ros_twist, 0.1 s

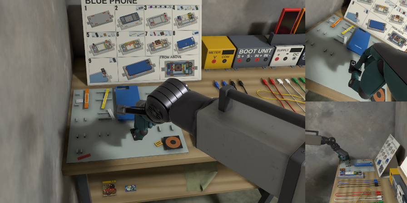R 622 -420 53, 17 12 -98, 34 -94 -6, 0, tips 18 36 104, 20 57 103, 6 33 76, -8 29 69, -17 31 61. Base. Camera 487 56 588, 15 -74 -65, -97 -25 6

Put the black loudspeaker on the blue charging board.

twist: {linear: {x: -0.204, y: -0.085, z: 0.002}, angular: {x: 0.00, y: -0.02, z: 0.08}}
gripper: {position: 0.000}
thumb: {thumb_x: 0.000, thumb_y: 0.000, thumb_z: 0.000}
index: {index_x: 0.000, index_y: 0.000, index_z: 0.000}
middle: {middle_x: 0.000, middle_y: 0.000, middle_z: 0.000}
ring: {ring_x: 0.000, ring_y: 0.000, ring_z: 0.000}
little: {little_x: 0.000, little_y: 0.000, little_z: 0.000}
cmd_vel: {linear: {x: 0.000, y: 0.000}, angular: {z: 0.00}}
